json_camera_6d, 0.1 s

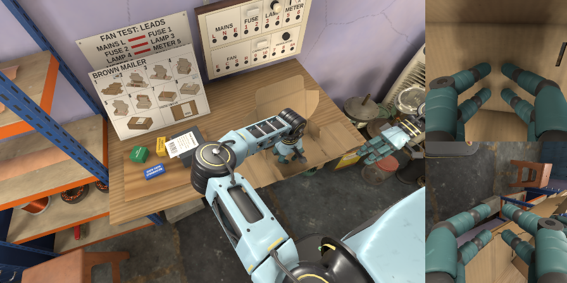R 534 54 795, -61 63 48, -71 -17 -68, 12, tips 18 -14 131, 19 14 131, -19 14 131, -19 -14 131. L 279 53 847, 24 49 84, -90 43 1, 11, tips 18 13 131, 19 -14 131, -19 -14 131, -19 14 131. Base. Camera 1559, -12 -56 -82
{"right": {"position": [0.534, 0.054, 0.795], "rotation": [0.347, 0.758, -0.552, -0.714, -0.168, -0.680], "gripper": 0.012, "thumb": [0.018, -0.014, 0.131], "index": [0.019, 0.014, 0.131], "middle": [-0.019, 0.014, 0.131], "ring": [-0.019, -0.014, 0.131]}, "left": {"position": [0.279, 0.053, 0.847], "rotation": [0.355, 0.761, -0.543, -0.904, 0.428, 0.008], "gripper": 0.011, "thumb": [0.018, 0.013, 0.131], "index": [0.019, -0.014, 0.131], "middle": [-0.019, -0.014, 0.131], "ring": [-0.019, 0.014, 0.131]}, "base": [0.000, 0.000, 0.000]}

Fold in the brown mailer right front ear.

{"right": {"position": [0.508, 0.059, 0.798], "rotation": [0.355, 0.752, -0.555, -0.711, -0.169, -0.683], "gripper": 0.012, "thumb": [0.018, -0.014, 0.132], "index": [0.019, 0.014, 0.131], "middle": [-0.019, 0.015, 0.131], "ring": [-0.019, -0.014, 0.131]}, "left": {"position": [0.280, 0.060, 0.855], "rotation": [0.356, 0.767, -0.534, -0.903, 0.429, 0.015], "gripper": 0.027, "thumb": [0.018, 0.029, 0.136], "index": [0.019, -0.014, 0.131], "middle": [-0.019, -0.014, 0.131], "ring": [-0.019, 0.014, 0.132]}, "base": [0.000, 0.000, 0.000]}
